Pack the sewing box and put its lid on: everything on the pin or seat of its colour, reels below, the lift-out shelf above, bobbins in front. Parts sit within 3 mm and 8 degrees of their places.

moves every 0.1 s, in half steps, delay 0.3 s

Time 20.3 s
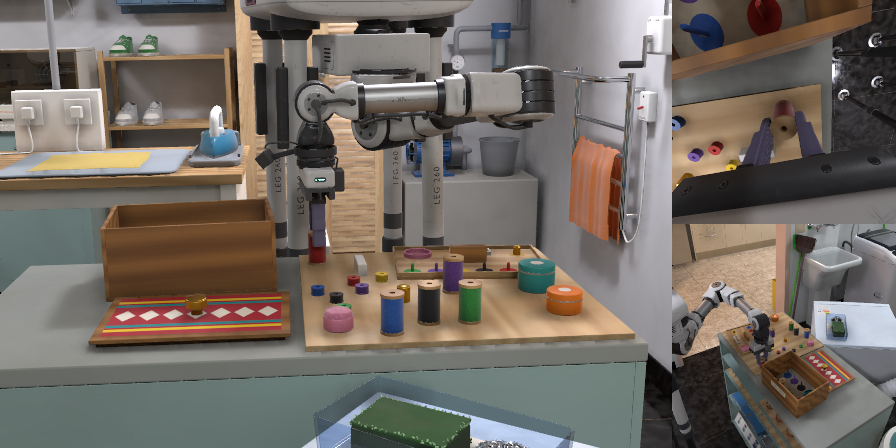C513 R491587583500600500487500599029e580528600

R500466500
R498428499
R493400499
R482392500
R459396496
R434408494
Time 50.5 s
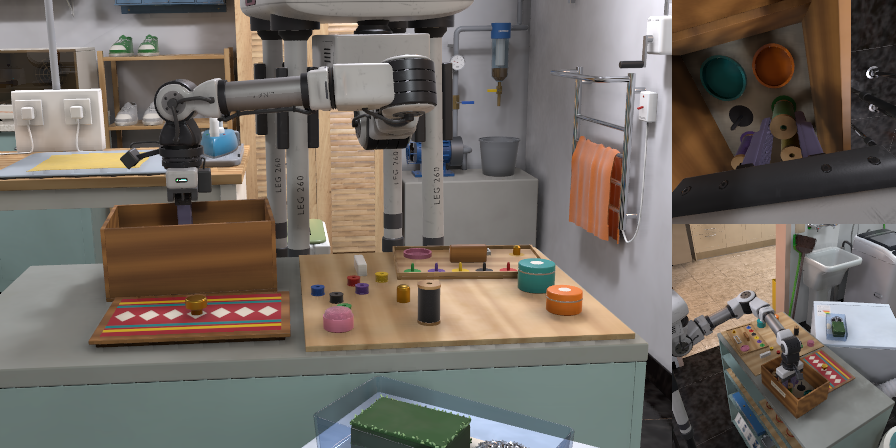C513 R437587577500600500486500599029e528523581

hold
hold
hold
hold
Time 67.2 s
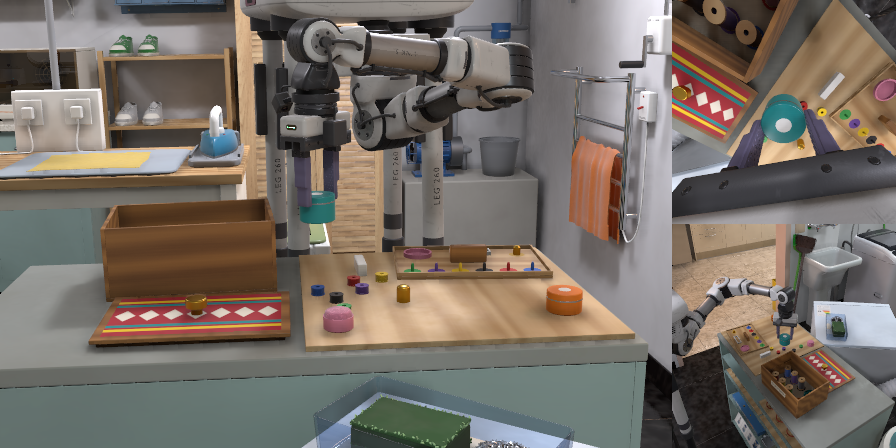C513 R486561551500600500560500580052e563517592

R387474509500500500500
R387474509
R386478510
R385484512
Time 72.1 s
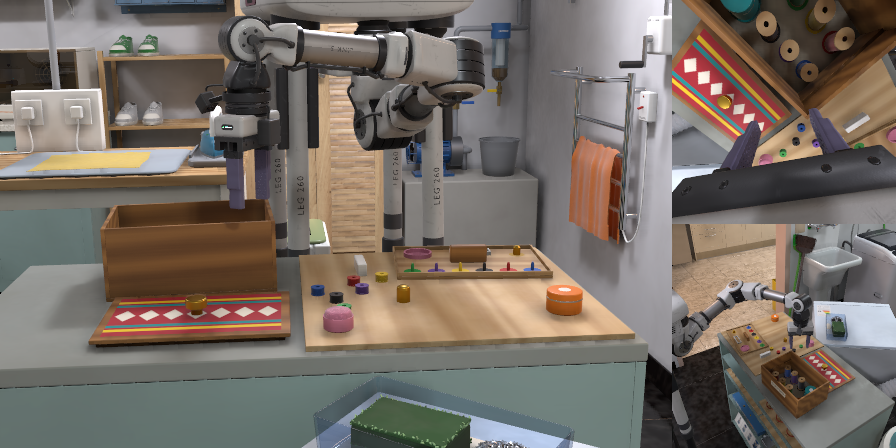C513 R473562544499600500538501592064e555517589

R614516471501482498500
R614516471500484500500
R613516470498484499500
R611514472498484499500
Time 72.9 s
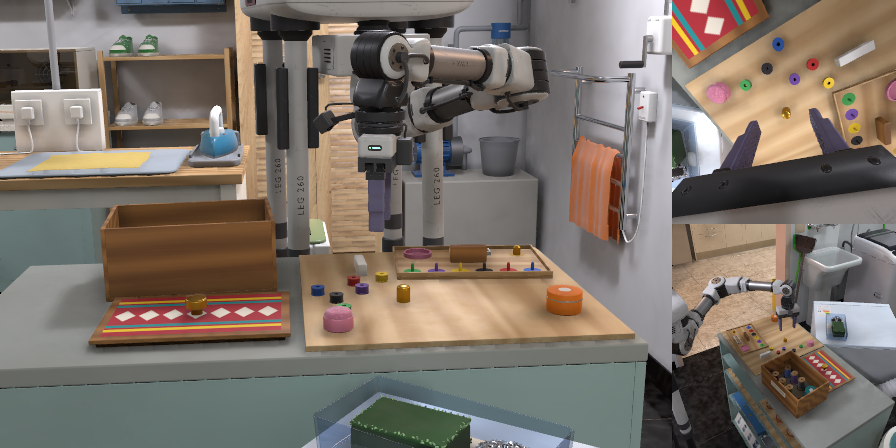C513 R524569532500600500514500599064e580521602

R613516473501482498500
R611518472498482499500
R610518470498482499500
R610522470498482499500
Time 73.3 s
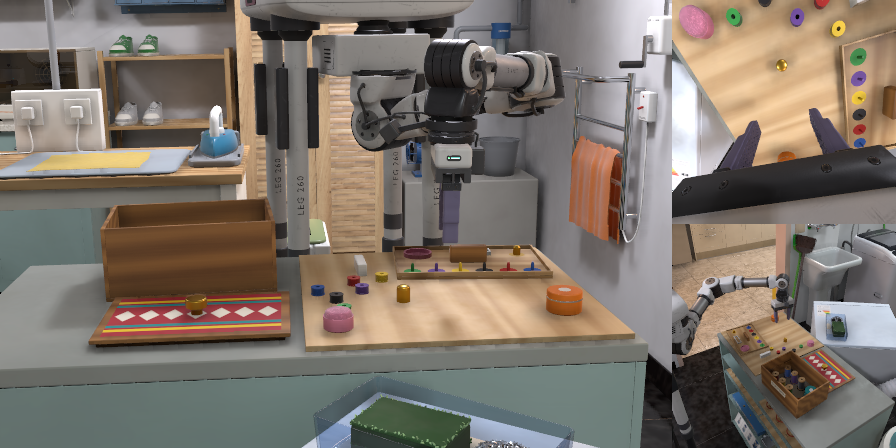C513 R544572527499600500503500600064e587524607

R606528472500482500500
R581538480500488500500
R551540486
R524526494
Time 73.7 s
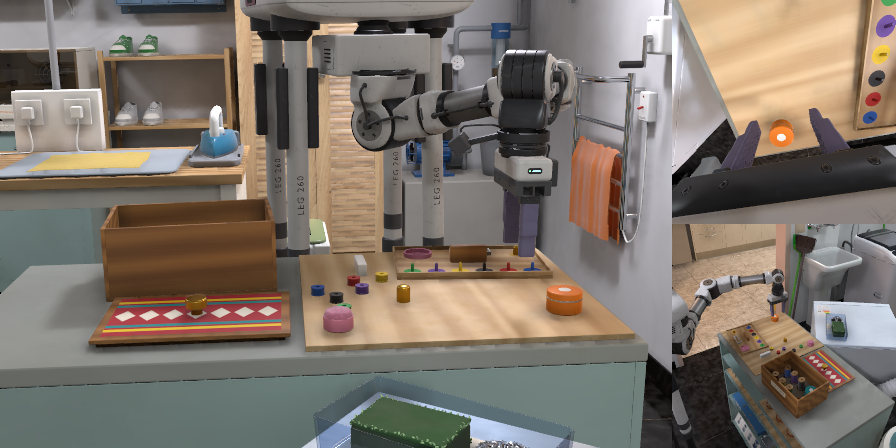C513 R570577520499600500488500599064e589528608

hold
R500500500
hold
R500502500
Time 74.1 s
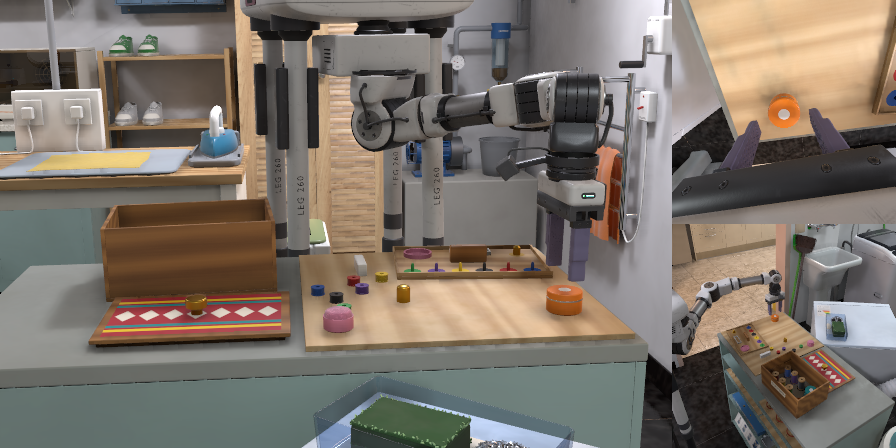C513 R577582519499600500486500599064e590531608

R502512501
R503522500
R503528500
R500530500
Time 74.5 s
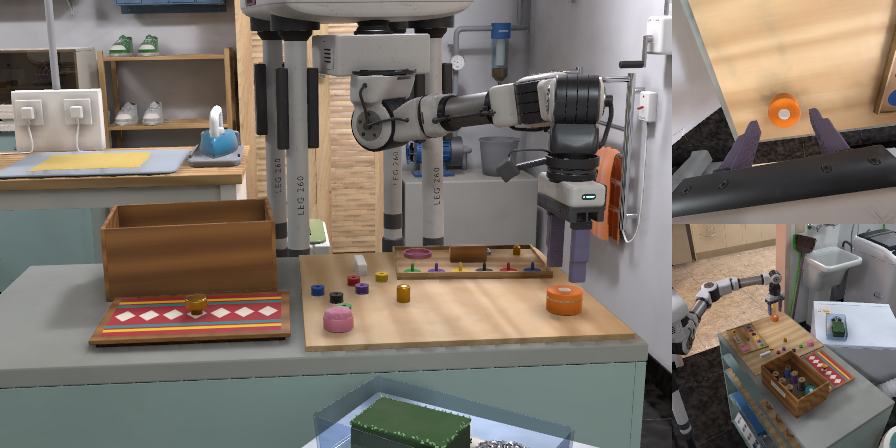C513 R577583519500600500486500599064e590531608

R500524500
R500516500500500500460
R500508500500500500460
R500504500500500500460
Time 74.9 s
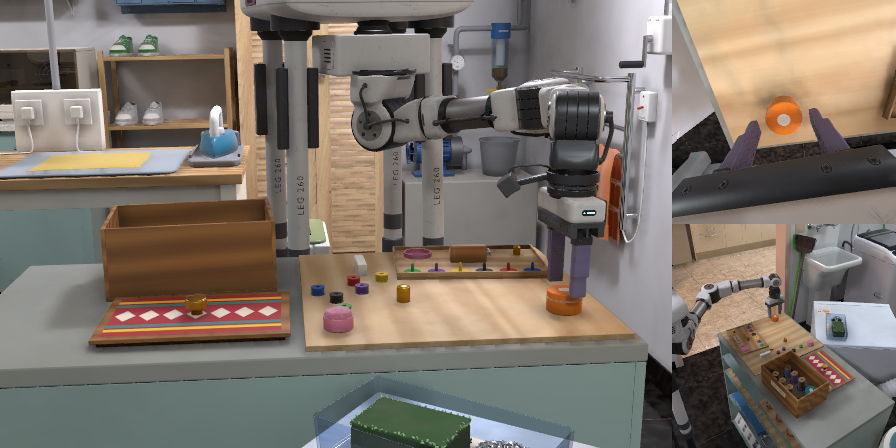C513 R578589519500600500486500599064e591534608

hold
R500500500500500500460
R500500500500500500490
R500500500500500500490
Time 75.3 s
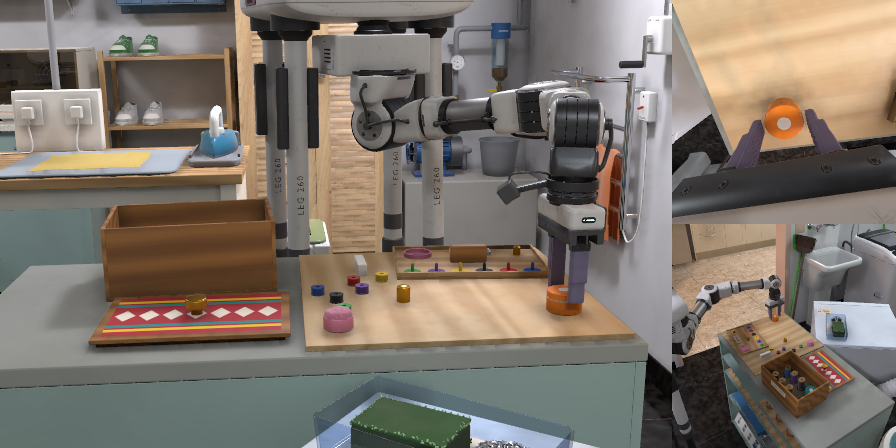C513 R578590519500600500486500599046e591534608

R500500500500500500490
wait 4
R485476505
R467452511
R438444523
R414456532
R401466539
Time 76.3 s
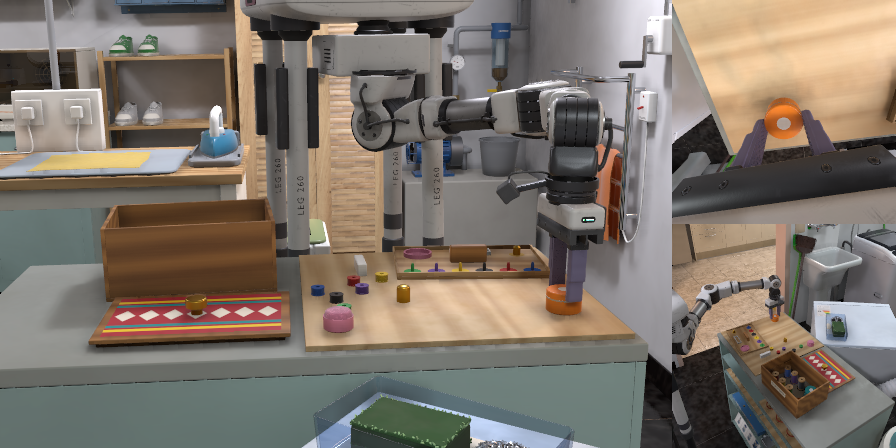C513 R575585520500600500486500599046e591532609

R398472539
R396474538
R395474536
R395476539
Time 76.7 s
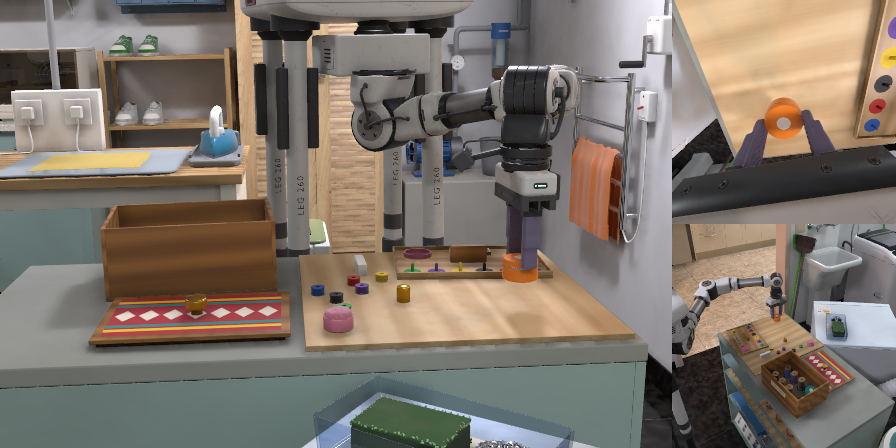C513 R558578526500600500486500599046e591526610

R395476539
R396476538
R396476538501500498500
R396476538
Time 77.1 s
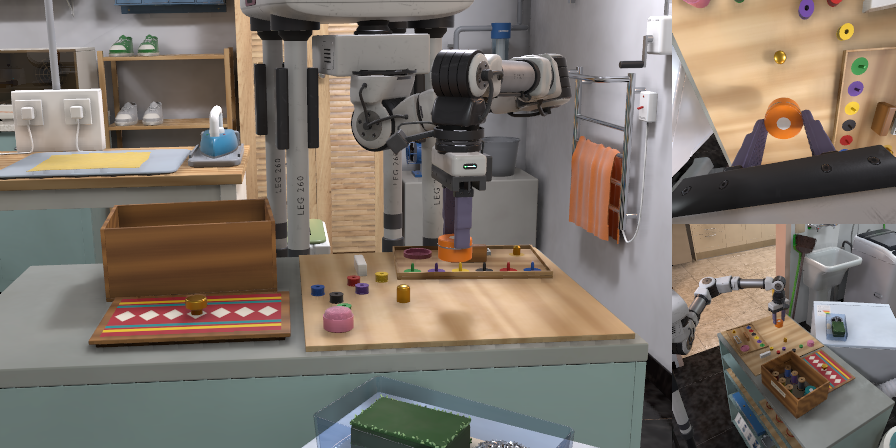C513 R533572535500600499486501599046e587522608

R396476538
R396476538
R396476538
R395476536
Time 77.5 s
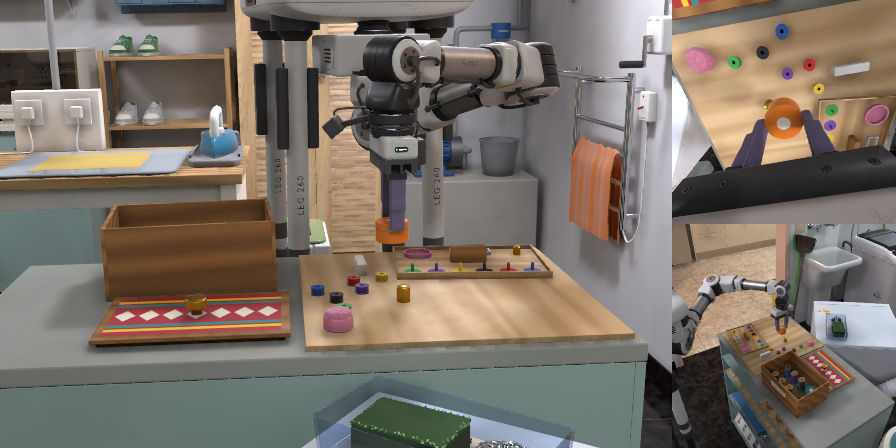C513 R514568541501600500486500599046e579517602

R396476538
R396476538
R396476538
R396476538
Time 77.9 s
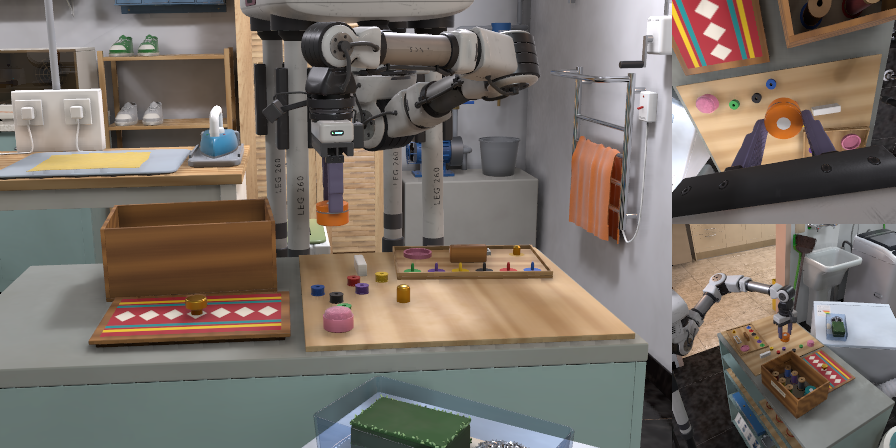C513 R490562550501600500486500599046e567512596

R396476538e424506466
R396476538e421520463
R398478536
R396476535
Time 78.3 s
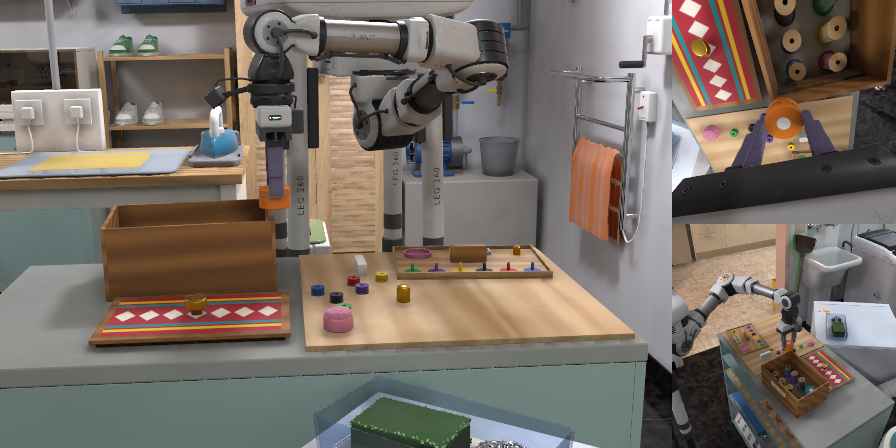C513 R468557558500600500486500599046e552510590

R396478538
R395484539
R396494538
R398512536
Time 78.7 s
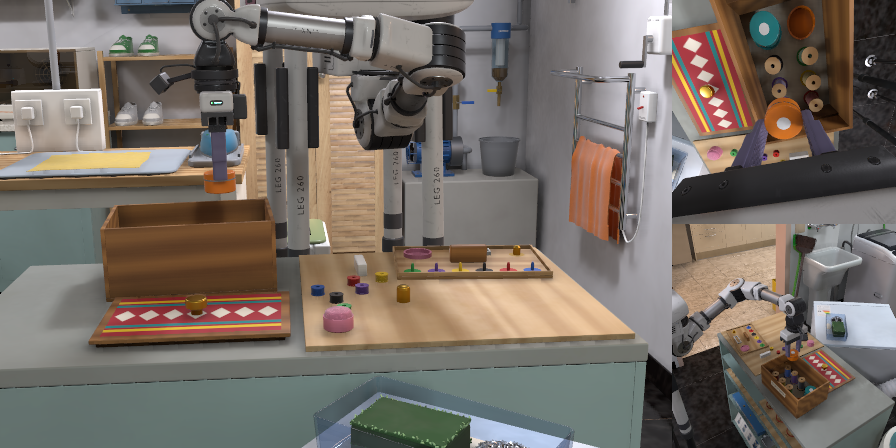C513 R446552566500600500486500599046e533509586

R409534532
R441570520
R475598508
R494612500
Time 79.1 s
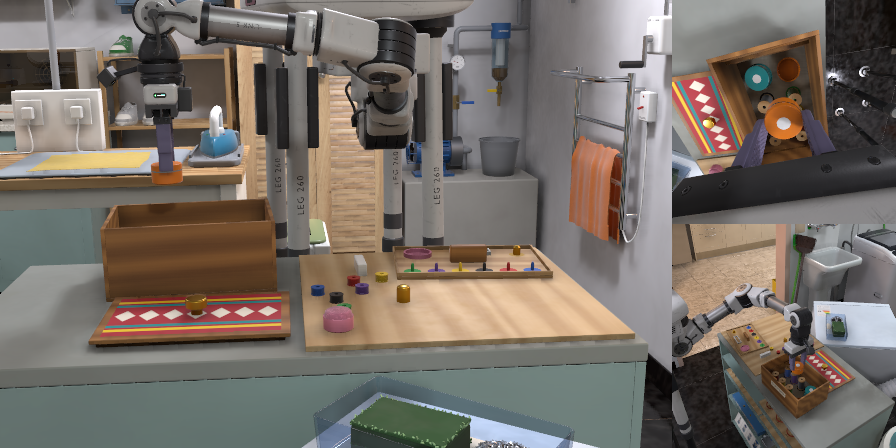C513 R428553573500600500486500599046e514510586

R500608500
R502592501
R503570500
R501538498
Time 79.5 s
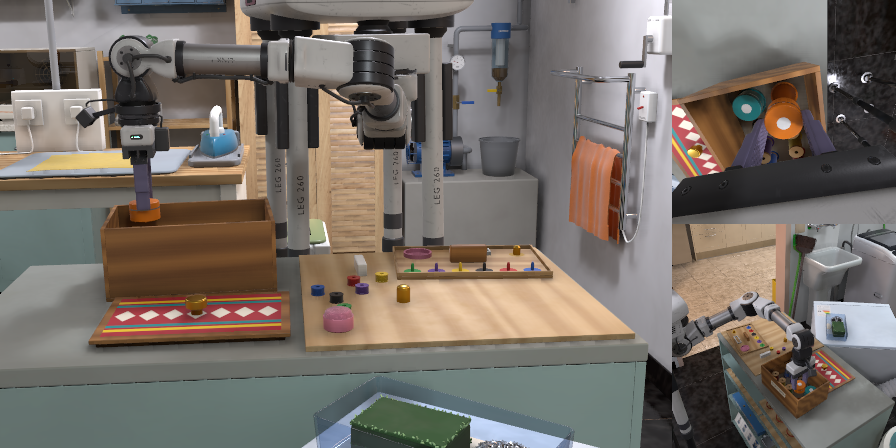C513 R422574574500600500486500599046e512519583

R500512500
hold
hold
R500502500502500501500
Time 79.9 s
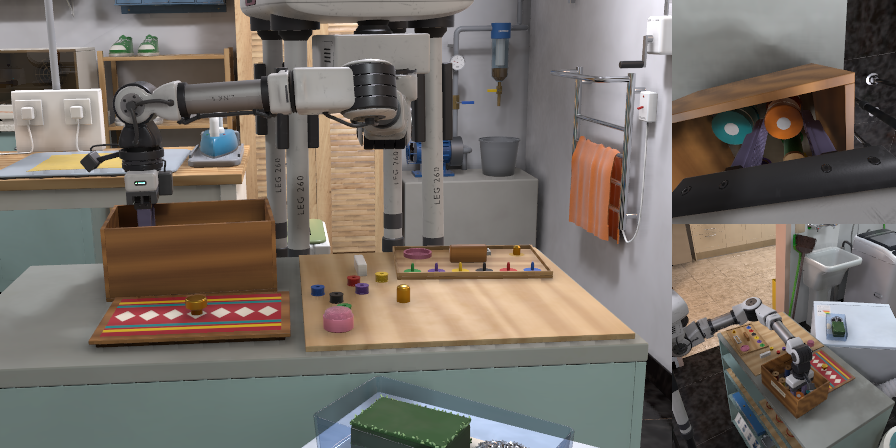C513 R422586574500600500486500599046e513524581

R499506502500500503500
R499512502
R500516500
R500516500
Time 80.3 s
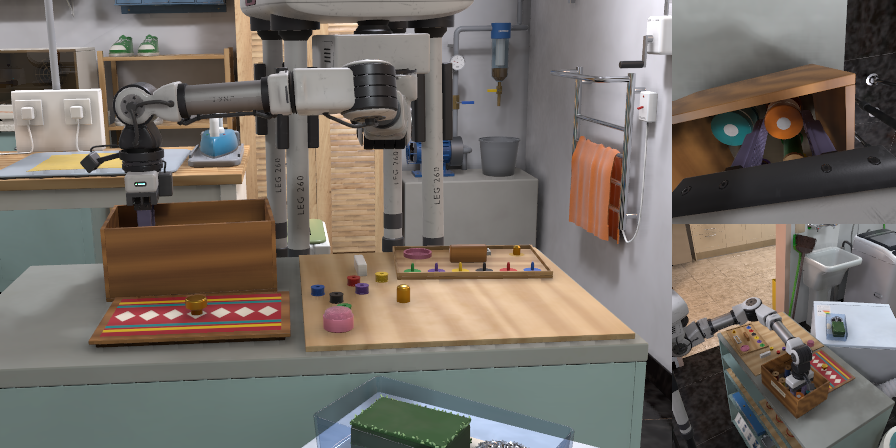C513 R422586574499600500486500599046e513524581

R500514500
R500510500
R500508500500500500510
R500504500500500500508
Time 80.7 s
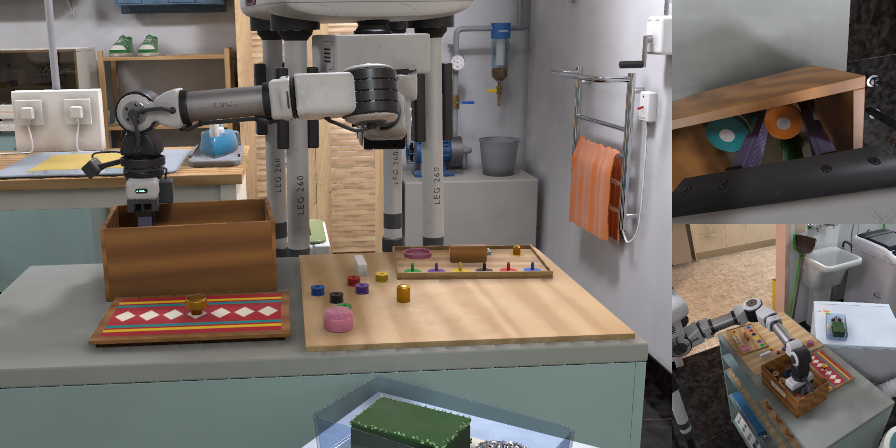C513 R422590575499600500486500599046e513525581

hold
hold
hold
hold
